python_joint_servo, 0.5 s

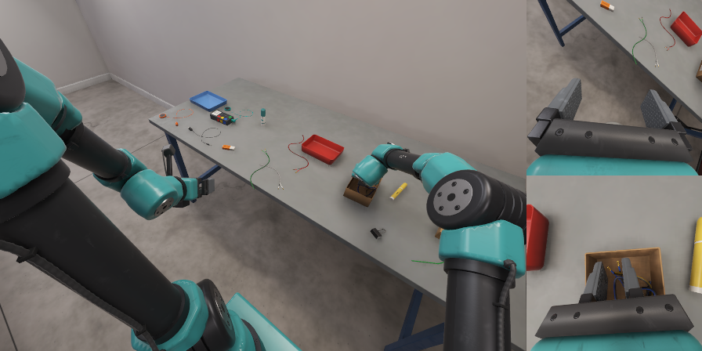R joints -22 69 63 108 -25 68, 798 124 842, 69 9 -72, 14 -99 0, 26. L joints 66 -12 147 112 27 38, 253 484 1010, 70 31 -64, 50 -86 13, 94. Camera 33 50 1503, 55 44 -72, 62 -78 0
right.servo_j([-0.386, 1.203, 1.105, 1.879, -0.441, 1.185])
right.gripper.move(0.026)
left.servo_j([1.145, -0.215, 2.560, 1.960, 0.475, 0.666])
left.gripper.move(0.094)

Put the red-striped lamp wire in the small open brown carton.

right.servo_j([-0.427, 1.044, 1.304, 1.812, -0.459, 1.291])
left.servo_j([0.881, -0.066, 2.423, 1.969, 0.290, 0.764])
left.gripper.move(0.041)
